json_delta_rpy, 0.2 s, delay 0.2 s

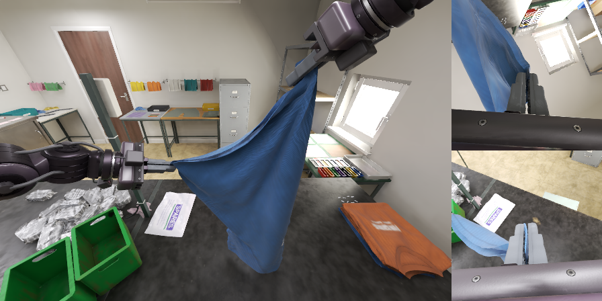R 484 -140 791, 64 37 -68, 51 -86 2, 3. L 484 159 562, 46 -79 -41, 85 26 46, 3. Base. Head 0 32. Camera 144 1 831, 85 0 -53, 0 -100 0

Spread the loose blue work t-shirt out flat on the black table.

{"right": {"position": {"x": 0.0, "y": -9.0, "z": -0.8}, "rotation": {"roll": 0.4, "pitch": -0.4, "yaw": 1.4}, "grip": 0.00}, "left": {"position": {"x": -0.3, "y": 8.7, "z": 25.2}, "rotation": {"roll": 5.2, "pitch": -1.7, "yaw": 2.1}, "grip": 0.00}}
